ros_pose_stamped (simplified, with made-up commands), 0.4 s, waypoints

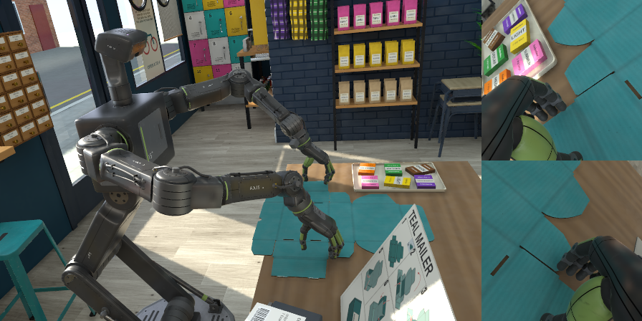R 611 -179 856, -17 0 -99, 98 6 -17, 59, tips 15 10 124, 21 83 125, 4 85 125, -12 85 122, -28 87 109. L 593 217 863, -14 1 -99, -99 0 14, 56, tips 15 -11 124, 20 -82 125, 4 -83 125, -12 -83 122, -27 -85 109. Base. Camera 662 -1068 1523, -24 89 -40, 97 21 -12
right_pose: {position: {x: 0.6105, y: -0.1794, z: 0.8556}, orientation: {x: -0.683, y: -0.725, z: 0.060, w: 0.062}}
right_gripper: {position: 0.0591}
right_thumb: {thumb_x: 0.0149, thumb_y: 0.0099, thumb_z: 0.1243}
right_index: {index_x: 0.0212, index_y: 0.0832, index_z: 0.1254}
right_middle: {middle_x: 0.0040, middle_y: 0.0848, middle_z: 0.1254}
right_ring: {ring_x: -0.0123, ring_y: 0.0846, ring_z: 0.1216}
right_little: {little_x: -0.0281, little_y: 0.0873, little_z: 0.1090}
left_pose: {position: {x: 0.5933, y: 0.2168, z: 0.8630}, orientation: {x: 0.706, y: -0.705, z: -0.051, w: 0.045}}
left_gripper: {position: 0.0559}
left_thumb: {thumb_x: 0.0147, thumb_y: -0.0114, thumb_z: 0.1243}
left_index: {index_x: 0.0205, index_y: -0.0817, index_z: 0.1253}
left_middle: {middle_x: 0.0040, middle_y: -0.0828, middle_z: 0.1248}
left_ring: {ring_x: -0.0125, ring_y: -0.0828, ring_z: 0.1216}
left_little: {little_x: -0.0274, little_y: -0.0846, little_z: 0.1093}
base: {forward: 0.0000, left: 0.0000, turn_left: 0.000}

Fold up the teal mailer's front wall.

right_pose: {position: {x: 0.6097, y: -0.1412, z: 0.8681}, orientation: {x: -0.568, y: -0.821, z: 0.042, w: 0.042}}
right_gripper: {position: 0.0687}
right_thumb: {thumb_x: 0.0148, thumb_y: 0.0047, thumb_z: 0.1243}
right_index: {index_x: 0.0212, index_y: 0.0889, index_z: 0.1254}
right_middle: {middle_x: 0.0040, middle_y: 0.0880, middle_z: 0.1254}
right_ring: {ring_x: -0.0123, ring_y: 0.0897, ring_z: 0.1216}
right_little: {little_x: -0.0272, little_y: 0.0908, little_z: 0.1088}
left_pose: {position: {x: 0.5331, y: 0.1552, z: 0.8808}, orientation: {x: 0.700, y: -0.712, z: 0.047, w: -0.031}}
left_gripper: {position: 0.0503}
left_thumb: {thumb_x: 0.0148, thumb_y: -0.0157, thumb_z: 0.1243}
left_index: {index_x: 0.0206, index_y: -0.0787, index_z: 0.1253}
left_middle: {middle_x: 0.0040, middle_y: -0.0811, middle_z: 0.1249}
left_ring: {ring_x: -0.0125, ring_y: -0.0804, ring_z: 0.1217}
left_little: {little_x: -0.0275, little_y: -0.0832, little_z: 0.1093}
base: {forward: 0.0003, left: 0.0007, turn_left: 0.000}
